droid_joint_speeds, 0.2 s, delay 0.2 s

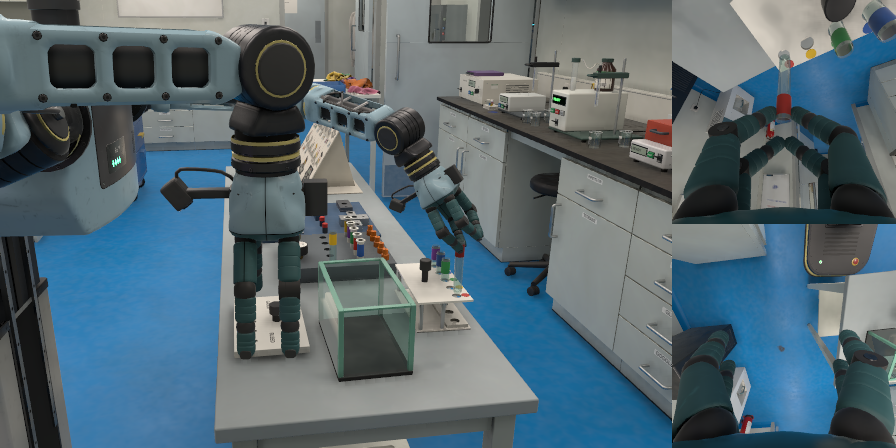R joints 23 109 -15 124 -71 87 117, 350 -383 279, 0 0 -100, 0 100 0, 112, tips 19 -66 131, 19 66 131, -19 66 131, -19 -66 131. L joints 85 29 -95 74 73 -48 -63, 672 88 171, 53 -27 -81, 44 90 -1, 11, tips 19 13 131, 19 -14 131, -19 -6 129, -19 8 129. Torso joints 731. Base. Camera 375 -918 540, 6 95 -32, 100 -7 0

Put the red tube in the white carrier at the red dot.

[0.00, 0.00, 0.00, 0.00, 0.00, 0.00, 0.00, 0.00, 0.000, 0.000, 0.000, 0.000, 0.000, 0.000, 0.000, 0.000, 0.000, 0.000, 0.000, 0.000, -0.20, -0.07, -0.05, -0.14, -0.12, 0.19, 0.01, 1.00, 0.000, 0.000, 0.000, 0.000, 0.000, 0.000, 0.000, 0.000, 0.000, 0.000, 0.000, 0.000, 0.000, 0.000, 0.000, 0.00]
